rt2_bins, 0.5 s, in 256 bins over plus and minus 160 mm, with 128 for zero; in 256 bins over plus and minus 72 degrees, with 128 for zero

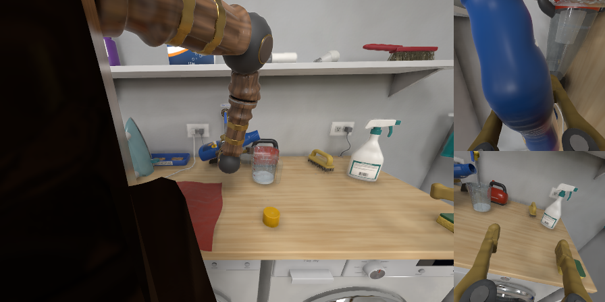R 662 33 190, 51 82 -24, 85 -53 0, 100. L 484 616 160, 51 86 -6, 26 -22 -94, 63. Camera 143 79 371, 50 79 -35, 84 -54 -1

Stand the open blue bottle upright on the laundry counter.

0 128 128 128 128 128 128 0 125 112 121 105 103 129 119
